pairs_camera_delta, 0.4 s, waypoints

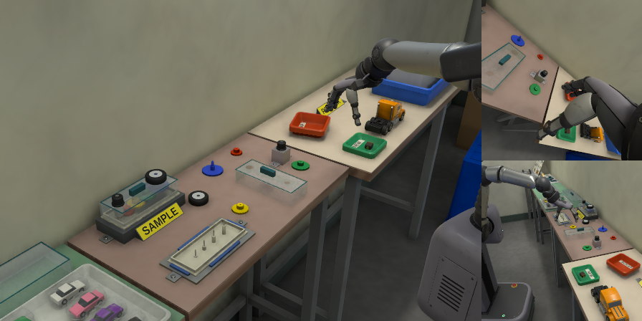R 250 -112 1275, -2 87 49, -58 -40 71, 81, tips 13 -10 103, 18 89 104, 3 90 105, -11 90 102. Base. Camera 712, 1 -87 -49

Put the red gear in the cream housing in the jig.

position x=-1 y=+0 z=+2 | base forward=+58 left=+80 turn_left=+4.3
